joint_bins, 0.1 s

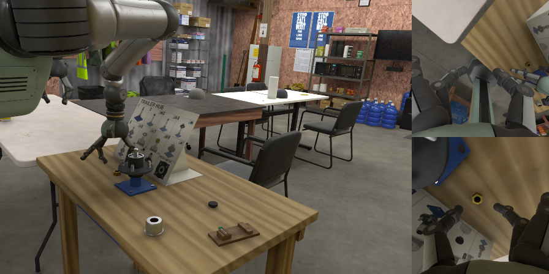R joints 99 -4 -124 87 -55 11 53, 482 52 58, -1 1 -100, -62 78 1, 58, tips 0 -43 145, 23 103 129, 0 33 147, -23 103 129. L joints 133 55 -134 119 -73 17 -98, 454 323 236, -1 0 -100, 41 -91 -1, 47, tips 0 33 145, 23 -102 129, 0 -32 147, -23 -102 129. Torso joints 658. Base. Camera -287 -749 459, 84 48 -27, 51 -86 6

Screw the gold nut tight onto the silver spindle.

129 128 127 129 129 129 129 98 128 129 128 128 128 128 128 128 128 128 128 128 128 128 128 128 128 128 128 97 128 128 128 128 128 128 128 128 128 128 128 128 127 128 128 128
